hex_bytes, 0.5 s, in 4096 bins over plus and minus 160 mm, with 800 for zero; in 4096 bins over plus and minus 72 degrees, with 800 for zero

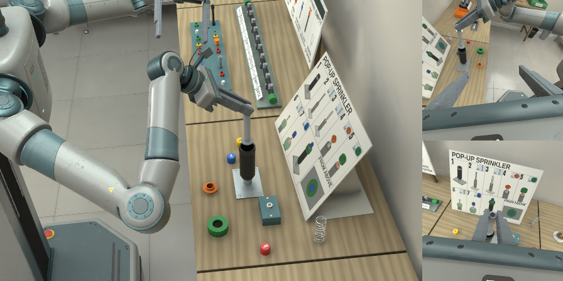R 43 968 1181, 75 64 17, 22 0 -97, 18. L -131 907 1443, -3 58 -82, -93 -31 -19, 128. Camera 1258, -3 67 74, 100 5 0

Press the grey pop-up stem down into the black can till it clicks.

6F07EE8CE800800800FEF800800800800800800000
